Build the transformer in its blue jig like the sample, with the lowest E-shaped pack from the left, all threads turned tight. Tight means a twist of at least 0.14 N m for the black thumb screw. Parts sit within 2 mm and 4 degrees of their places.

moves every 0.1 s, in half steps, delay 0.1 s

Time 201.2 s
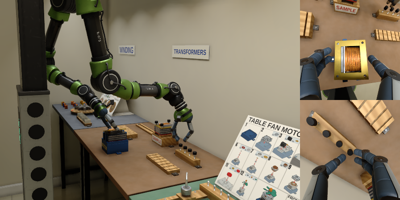C510 R543606595496600501404495529018t500482646i512517647m488517646e458533553 L460601615558582506533483407090t500554646i512447647m488447647e353522667

hold
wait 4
L498500499498500499500
Lt500496500i500504500m500503500
L498498499t500490500i500505500m500509500
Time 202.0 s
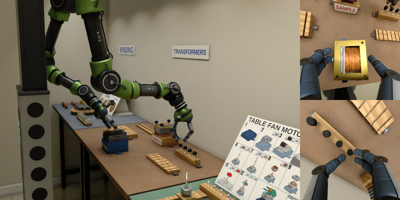C510 R543606595495600501404495529018t500481646i512517647m488517646e458533553 L460601615558581505533482407090t500554646i512447647m488447647e354522667

L499496497t500496500
Lt500496500i500505500m500504500
Lt500502500i500505500m500499500
Lt500497500i500501500m500502500
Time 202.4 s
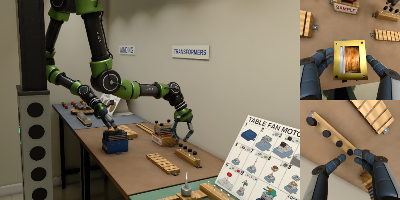C510 R543606595496600501404495529018t500481646i512517647m488517646e458533553 L460601615558581505533482407078t500548646i512453647m488453647e353522666

Lt500490500i500505500m500507500
Lt500484498i500509499m500513499
Lt500484498i500511499m500514499
Lt500484498i500511499m500518498
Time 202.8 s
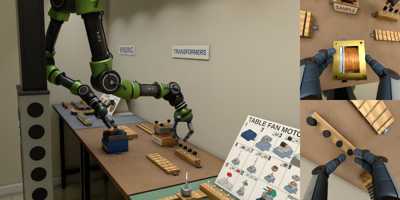C510 R543606595496600501404495529018t500481646i512517647m488517646e458533553 L460601615558581505533482407069t500543645i512461646m488452647e353522666

Lt500488499i500504500m500516499
Lt500492500i500498501m500513500
L496500498502500501500t500494500i500494501m500511500
L497498496504500502500t500496500i500493501m500510500
